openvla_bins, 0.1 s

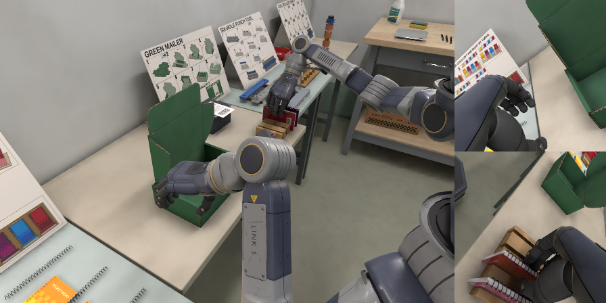R 199 -143 1102, -9 72 69, -54 55 -64, 16, tips 15 31 124, 21 61 125, 4 62 125, -12 59 122, -28 58 109. L -81 102 604, -22 72 66, 87 45 -21, 47, tips 15 -16 124, 21 -77 125, 4 -77 125, -12 -78 121, -27 -80 110. Base. Camera 1402, 0 -81 -59

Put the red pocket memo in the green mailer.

128 127 127 128 128 128 22 128 129 128 128 127 128 128 127 128 128 127 128 128 127 128 128 128 128 128 128 128 124 128 128 128 128 128 128 128 128 128 128 128 128 128 128 128 128 128 128
